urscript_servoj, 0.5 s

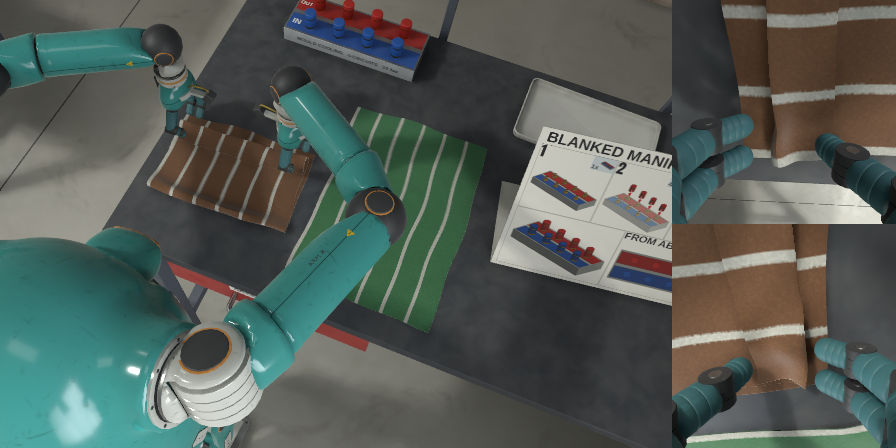R joints 83 41 -72 79 83 -84 55, 537 -121 33, 3 0 -100, 100 0 3, 40, tips 0 -29 145, 12 28 147, -12 28 146. L joints 81 42 -70 81 -98 84 -125, 526 124 30, 1 -2 -100, -100 -1 -1, 40, tips 0 29 145, 12 -28 146, -12 -28 146. Torso joints 479. Base. Camera -73 -405 1119, 41 12 -90, 37 -93 4
servoj([1.4569, 0.7139, -1.2547, 1.3733, 1.4401, -1.4635, 0.9557]) # right
rq_move(173) # right
set_thumb([0.000, -0.029, 0.145]) # right
set_index([0.012, 0.028, 0.147]) # right
set_middle([-0.012, 0.028, 0.146]) # right
servoj([1.4207, 0.7362, -1.2197, 1.4179, -1.7073, 1.4740, -2.1746]) # left
rq_move(173) # left
set_thumb([0.000, 0.029, 0.145]) # left
set_index([0.012, -0.028, 0.146]) # left
set_middle([-0.012, -0.028, 0.146]) # left
set_torso([0.479])
set_base([0.000, 0.000, 0.0000])

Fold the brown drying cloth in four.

servoj([1.4322, 0.7817, -1.2727, 1.5807, 1.2380, -1.3525, 1.1277]) # right
rq_move(174) # right
set_thumb([0.000, -0.030, 0.145]) # right
servoj([1.4017, 0.8075, -1.2518, 1.6557, -1.9171, 1.3790, -1.9817]) # left
set_thumb([0.000, 0.029, 0.146]) # left
set_index([0.012, -0.028, 0.147]) # left
set_middle([-0.012, -0.029, 0.147]) # left
